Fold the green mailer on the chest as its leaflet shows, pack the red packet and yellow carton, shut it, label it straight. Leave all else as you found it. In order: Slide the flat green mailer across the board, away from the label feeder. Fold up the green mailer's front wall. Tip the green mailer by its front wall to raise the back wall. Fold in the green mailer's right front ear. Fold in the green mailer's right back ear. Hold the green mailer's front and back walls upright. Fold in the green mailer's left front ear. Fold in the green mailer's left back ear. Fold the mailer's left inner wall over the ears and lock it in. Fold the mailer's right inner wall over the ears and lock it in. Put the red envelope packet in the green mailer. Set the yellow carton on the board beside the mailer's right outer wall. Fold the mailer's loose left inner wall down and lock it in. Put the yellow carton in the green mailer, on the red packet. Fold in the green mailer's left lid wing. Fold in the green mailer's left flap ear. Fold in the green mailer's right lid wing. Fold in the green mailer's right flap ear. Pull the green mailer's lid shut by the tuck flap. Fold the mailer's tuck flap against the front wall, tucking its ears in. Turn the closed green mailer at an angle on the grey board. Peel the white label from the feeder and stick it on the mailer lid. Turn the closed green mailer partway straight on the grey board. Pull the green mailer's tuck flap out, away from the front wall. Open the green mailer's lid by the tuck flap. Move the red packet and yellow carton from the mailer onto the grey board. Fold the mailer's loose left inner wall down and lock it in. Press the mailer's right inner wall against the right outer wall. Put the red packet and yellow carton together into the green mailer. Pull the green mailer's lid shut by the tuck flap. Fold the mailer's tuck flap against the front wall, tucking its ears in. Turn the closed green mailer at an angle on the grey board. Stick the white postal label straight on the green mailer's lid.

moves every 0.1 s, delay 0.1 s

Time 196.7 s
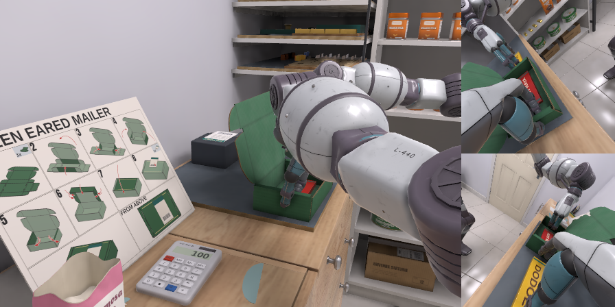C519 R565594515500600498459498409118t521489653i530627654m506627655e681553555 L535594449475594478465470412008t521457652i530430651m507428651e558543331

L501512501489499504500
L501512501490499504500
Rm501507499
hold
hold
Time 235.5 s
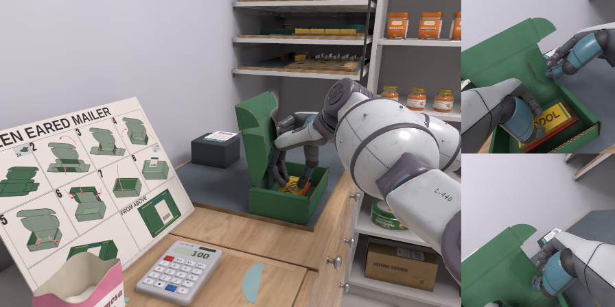C519 R535575499424537447443500582014t521544650i529579653m506578652e698594489 L541591471501599515589506456021t522463654i530421655m505421654e576561337

R509500517500487500500t500502500e515476558
R513500526500484500500t500502500i500499500e517469565 Lt502503500
R513499528500486500500t500498501i500500501m500501501e515469557
R508499518500492500500t500493502i500502501m500502501 Lt501503500
Rt500491502i500503501m500503501
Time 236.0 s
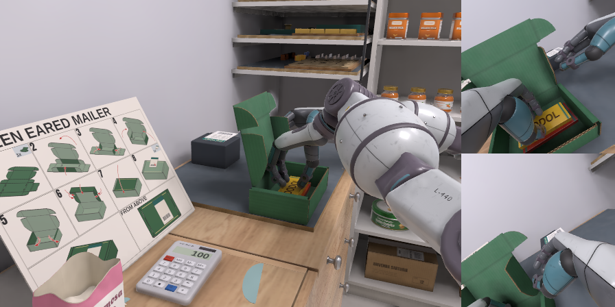C519 R540575508436537433428500569015t521543651i530579654m506579653e705582514 L541591471501599515589505456022t522464653i530421655m505421654e576561337

Rt500492502m500503501
Rt500495502i500502501 Lt501502501
Rt500497501 Lt500502501m501500500
hold
R500500501t501499500
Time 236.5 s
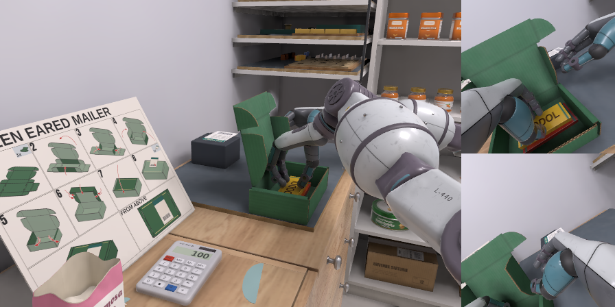C519 R541575508436538433427500569026t521535653i530582655m506582654e705582514 L541591471501599515589505456022t522463653i530421655m506421654e576561337

Lt499502500
hold
hold
R483494511500494500500t500501500i500499499 L500505500
R465488522500489499500i500499500e460470535 L500507500t499501501
R455482532500486499500e445465535 L499510500
